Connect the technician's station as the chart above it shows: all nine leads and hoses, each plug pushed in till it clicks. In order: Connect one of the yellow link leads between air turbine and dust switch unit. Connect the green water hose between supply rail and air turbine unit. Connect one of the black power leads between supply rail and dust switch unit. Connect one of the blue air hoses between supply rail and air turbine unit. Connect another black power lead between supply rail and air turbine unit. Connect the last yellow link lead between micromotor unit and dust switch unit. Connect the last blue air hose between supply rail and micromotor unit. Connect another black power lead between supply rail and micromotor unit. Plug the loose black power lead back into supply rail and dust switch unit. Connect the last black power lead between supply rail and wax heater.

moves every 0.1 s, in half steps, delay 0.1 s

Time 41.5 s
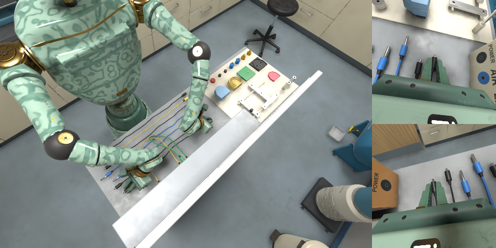C565 R440714262446569452434501575012e410635288 L537714349554571546565499424013e515634382

L500500500
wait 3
R498492506 L494492502
R495482512 L488482505
R488466523 L479466514
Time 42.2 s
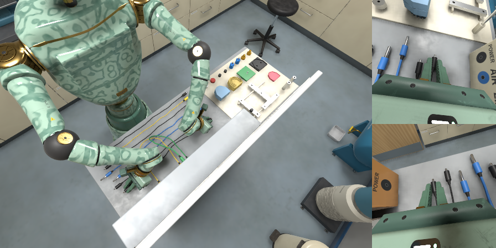C565 R440713263447570452434501575012e409634288 L536712349554571545565499424013e516632383

R478454534 L468454524
R464444549500498502500 L457442541500502500500
R448438560 L448436556
R437436567500498502500 L439438567502502500500
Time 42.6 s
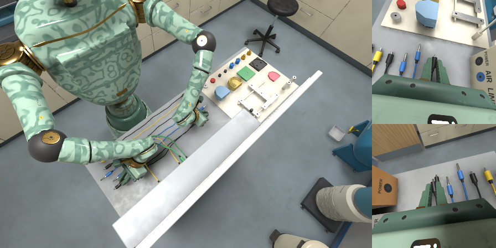C565 R433702272448570451433502574012e405622283 L528702357555571544564498423013e520621387

R433444571500498502500 L435444571
R427458576500498502500 L432456577502500500500
R426470578500498504500 L430468579502502500500
R428476578500496504500 L428478580502504500500e494468498
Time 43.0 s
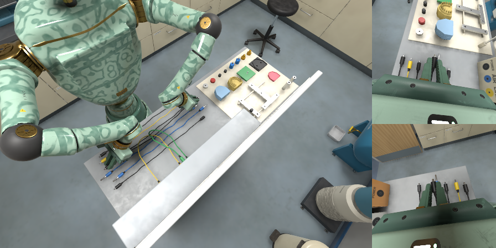C565 R419693287449569449430502572012e402609282 L514692372556571543562498422013e521608390

R433480571500494502500 L431480569500504498500e489478491
R455486547498488500500 L443482536498510496500e480478475
R481492519498480496500 L456480495496520494500e469480462
R507498489496472494500 L469482456492528495500
